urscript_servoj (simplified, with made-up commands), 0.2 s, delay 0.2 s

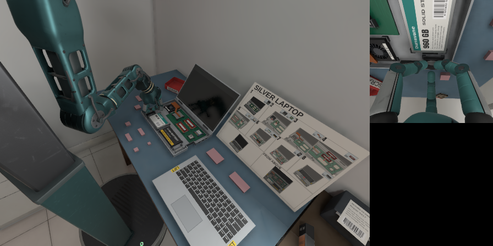R joints -12 -14 109 -27 -71 -105, 359 39 830, 14 23 -96, -59 80 11, 18, tips 0 -18 150, 13 8 150, -16 10 152. Torso joints 777. Base. Camera -140 -401 1419, 63 29 -72, 49 -87 8
servoj([-0.2099, -0.2488, 1.9043, -0.4779, -1.2367, -1.8313])
rq_move(224)
set_thumb([0.000, -0.018, 0.150])
set_index([0.013, 0.008, 0.150])
set_middle([-0.016, 0.010, 0.152])
set_torso([0.777])
set_base([0.000, 0.000, 0.0000])

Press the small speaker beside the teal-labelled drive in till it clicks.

servoj([-0.2142, -0.2425, 1.8514, -0.4709, -1.2149, -1.8148])
rq_move(216)
set_thumb([0.000, -0.021, 0.153])
set_index([0.016, 0.009, 0.152])
set_middle([-0.017, 0.009, 0.152])
set_torso([0.776])
set_base([0.000, 0.000, 0.0002])
